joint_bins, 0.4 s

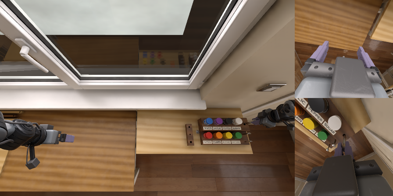R joints 64 64 -114 49 -45 19 25, 375 -678 173, -1 0 -100, 87 -50 0, 11. L joints 19 95 -34 141 -77 -9 138, 254 388 386, 0 0 -100, 0 -100 0, 94. Torso joints 700. Base. Head 0 69. Camera 216 0 987, 36 0 -93, 0 -100 0

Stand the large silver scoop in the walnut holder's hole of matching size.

124 125 128 123 131 130 129 1 128 128 128 128 128 128 128 255 128 128 128 128 128 128
